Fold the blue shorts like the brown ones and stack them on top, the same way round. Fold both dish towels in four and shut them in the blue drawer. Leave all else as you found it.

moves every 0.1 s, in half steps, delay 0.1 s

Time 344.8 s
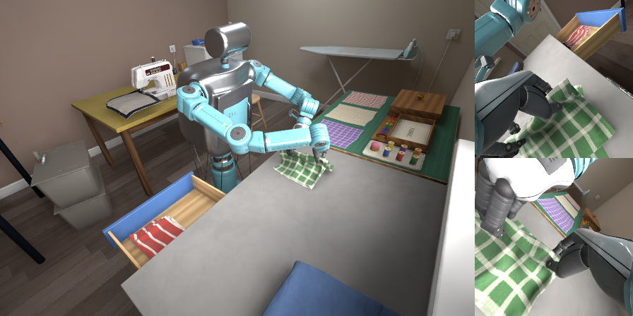C536 R581650444503600504558495581000t516543622i520558625m504557624e498607428 L556650462497600496558505581000t517457623i521442626m503444624e582620551

R496460502 L496460504
R496458502 L494458504
R494458504 L494458504
R494458506 L494458506
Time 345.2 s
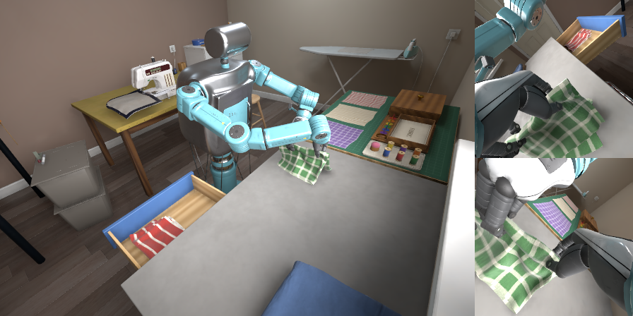C536 R580642445503600504558495581000t516543622i520558625m504557624e497604426 L555641463497600496558505581000t517457623i521442626m503444624e584616550

R492458508e496478488 L492458506
R490460508 L490460508
R488460508 L488460508
R486462512 L486462510
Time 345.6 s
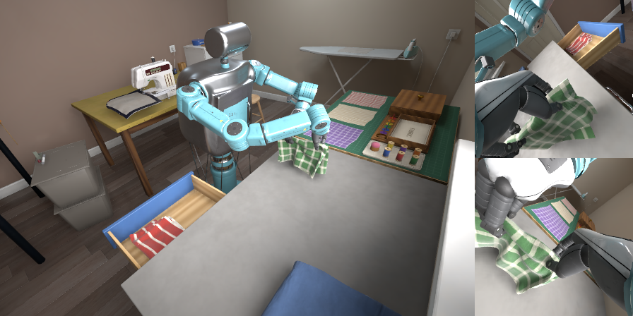C536 R578633447503600504559495581000t516543622i520558625m504557624e496601424 L553632464497600496558505581000t517457623i521442626m503444624e585613549

R484464512 L484464512
R484468510 L486470512
R488474510 L488476510
R492484508 L492484508
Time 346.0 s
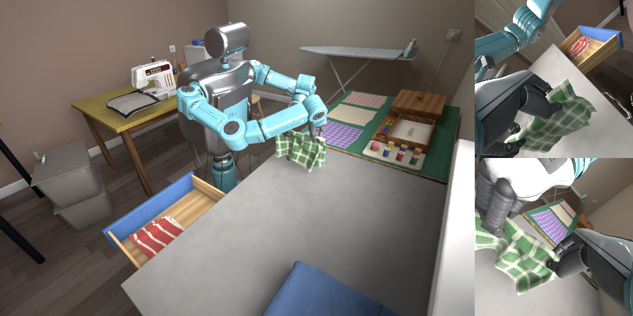C536 R575626449503600504558495581000t516543622i520558625m504557624e494598421 L550625467497600496558505581000t517457623i521442626m503444624e586609548

R496490504 L494490504
R498496502 L498494502
L500498500
hold
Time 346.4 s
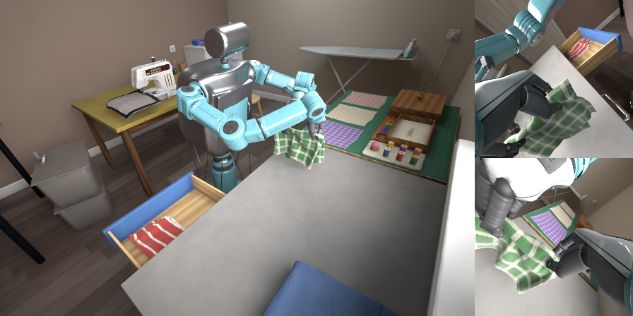C536 R574624450503600504558495581000t516543622i520558625m504557624e494598421 L549623467497600496558505581000t517457623i521442626m503444624e586608548

hold
hold
hold
hold
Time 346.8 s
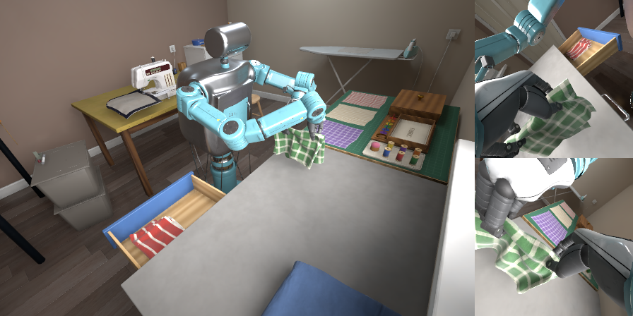C536 R574624450503600504558495581000t516543622i520558625m504557624e494598421 L549623467497600496558505581000t517457623i521442626m503444624e586608548

hold
hold
hold
hold
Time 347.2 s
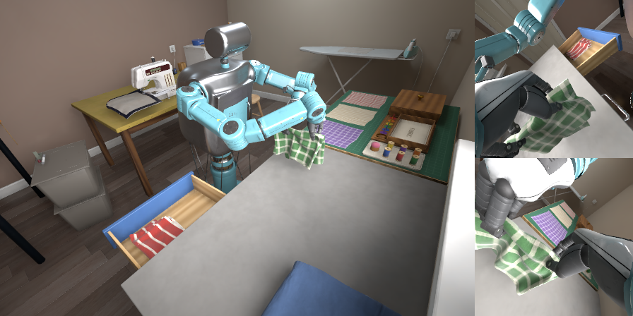C536 R574624450503600504558495581000t516543622i520558625m504557624e494598421 L549623467497600496558505581000t517457623i521442626m503444624e586608548

hold
hold
hold
hold
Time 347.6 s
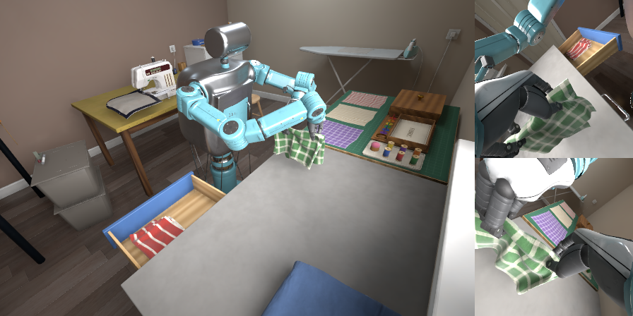C536 R574624450503600504558495581000t516543622i520558625m504557624e494598421 L549623467497600496558505581000t517457623i521442626m503444624e586608548

hold
hold
hold
hold
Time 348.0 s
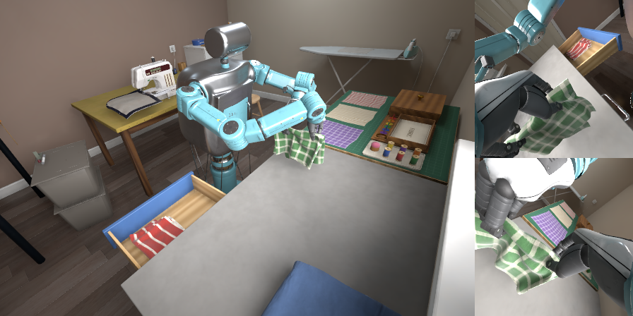C536 R574624450503600504558495581000t516543622i520558625m504557624e494598421 L549623467497600496558505581000t517457623i521442626m503444624e586608548

hold
B499500500
B494497500
B484491500
B473484500
B462479499
